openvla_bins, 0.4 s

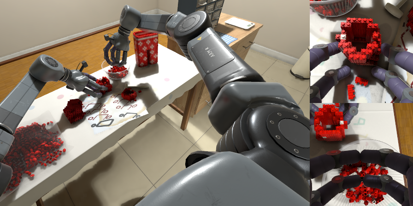R -242 -217 862, -47 74 49, -62 -67 41, 0, tips 22 -9 155, 22 7 155, -22 11 157, -22 -10 157. L -298 -80 818, 44 21 87, 69 54 -48, 59, tips 22 38 176, 22 -40 177, -22 -28 174, -22 28 174. Camera 1308, 0 -67 -75

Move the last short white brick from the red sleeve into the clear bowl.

128 128 128 128 128 128 61 128 111 130 128 148 129 128 147 129 128 108 129 128 128 128 128 128 128 106 128 136 129 127 116 130 128 126 128 128 130 128
